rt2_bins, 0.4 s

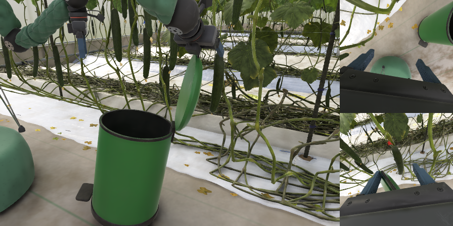R 925 -314 593, 59 63 -50, 72 -69 -2, 82. L 540 47 555, 0 0 -100, 0 -100 0, 110. Camera 623 -1046 698, 23 90 -37, 97 -25 -1

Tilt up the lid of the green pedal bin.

0 150 141 118 124 130 139 57 128 128 128 128 128 128 0
